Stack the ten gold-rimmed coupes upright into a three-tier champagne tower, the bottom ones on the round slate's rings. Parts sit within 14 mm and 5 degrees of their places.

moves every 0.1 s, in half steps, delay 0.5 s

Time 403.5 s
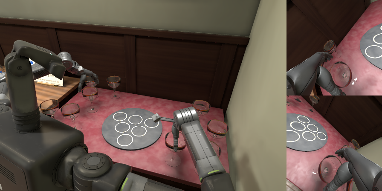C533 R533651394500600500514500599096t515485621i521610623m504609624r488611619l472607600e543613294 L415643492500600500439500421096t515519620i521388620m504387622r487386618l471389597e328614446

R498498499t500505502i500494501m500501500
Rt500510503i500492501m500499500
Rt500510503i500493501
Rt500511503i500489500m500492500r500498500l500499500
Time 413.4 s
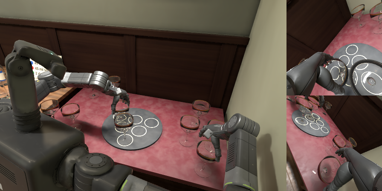C533 R565649381500600500479500598096t515482619i521612621m504613622r487613619l472609599e541612289 L468648447500600500439500421094t515509624i521398625m504401625r488405621l472405607e379615456

Rt500505501i500497501m500500501r500496500l500498501 L497502501t500501500i500498500m500498500r500498500
Rt500512503i500494501m500500501 Li500498500m500497500r500497500l500497499
Rt500516503i500492501m500498500 Lt500501500i500498500m500497500r500497500l500497498
Rt500515503i500490502 L498498499t500501499i500496498m500493499r500493500l500495497
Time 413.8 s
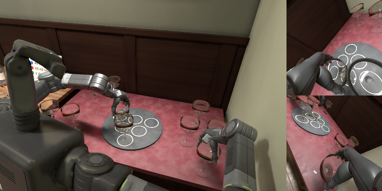C533 R565653381500600500479500598094t515491624i521600625m504599625r487599622l472596607e540612288 L468650446500600500439500421094t515509624i521399625m504402625r488405621l472405607e379615455

Rm500496500r500499500 L497492501t500507496i500487493m500489496r500485497l500492496
Rt500512502i499491502 L498484499t500509495i500490493r500486496l499486492
L498468499t500504497i500491494m500494498
L497456501t502500500i500500499
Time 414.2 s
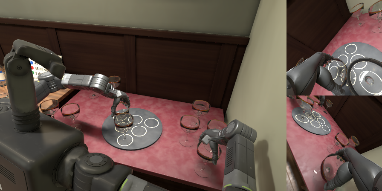C533 R565654381500600500479500598093t515491624i521601625m504598626r487594622l472594607e540612288 L468651446500600500439500421096t515514622i521396625m504400625r488403622l472404607e379615455

R498492499 L487452515t502498501i500502501l500498498
R496486500 L474458534i500503502
R486470508 L457466556l500499499
R474454517 L444472574t498500500
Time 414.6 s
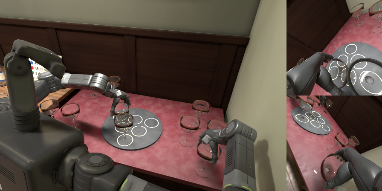C533 R565654381500600500479500598091t515493624i522600625m504598625r487594622l472594607e540612288 L468650447500600500439500421096t515520619i521386621m504389622r487389619l472396602e379615455

R458444529 L434480591e425494503
R444444537 L431490597
R431454548 L429496600
R425466554e515500538 L428500597
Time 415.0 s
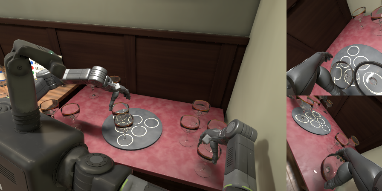C533 R565654381500600500479500598090t515493624i521600625m504598625r487594622l472594608e540612288 L466642449500600500439500421096t517519619i521387620m504387622r487386618l472392599e377611456

R417478561 L428504599502500501500
R412486565 L430504598
R407494571 L430506598
R406498576502500501500 L430506598
